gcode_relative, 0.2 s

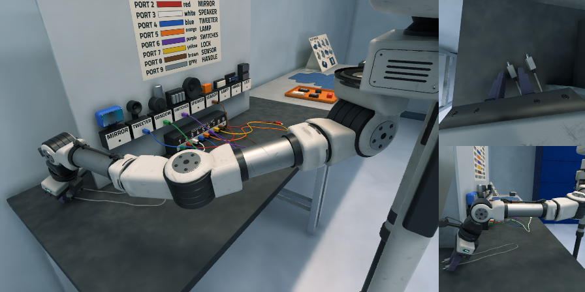R 916 372 21, 49 -1 -87, 29 -94 18, 27. Base. Camera 159 556 497, 56 -68 -47, -78 -62 -4

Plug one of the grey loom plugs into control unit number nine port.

G91 G1 X-0.2 Y0.3 Z-1.0 A0.0 B0.0 C0.0 S0.0
